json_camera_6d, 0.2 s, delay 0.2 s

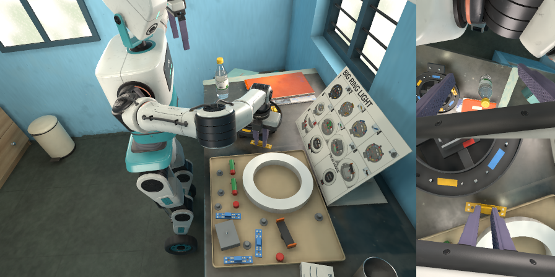R 209 14 980, 17 61 78, 89 25 -39, 21. L -117 -420 1055, 12 69 71, -40 -62 67, 128. Base. Camera 789, -11 -69 -71
{"right": {"position": [0.209, 0.014, 0.980], "rotation": [0.427, -0.757, 0.495, 0.888, 0.247, -0.388], "gripper": 0.021}, "left": {"position": [-0.117, -0.420, 1.055], "rotation": [-0.907, 0.366, -0.208, -0.405, -0.622, 0.671], "gripper": 0.128}, "base": [0.000, 0.000, 0.000]}

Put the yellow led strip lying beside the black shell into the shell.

{"right": {"position": [0.190, -0.030, 0.963], "rotation": [0.415, -0.761, 0.499, 0.895, 0.243, -0.374], "gripper": 0.000}, "left": {"position": [-0.117, -0.420, 1.055], "rotation": [-0.907, 0.366, -0.208, -0.405, -0.622, 0.671], "gripper": 0.128}, "base": [0.000, 0.000, 0.000]}
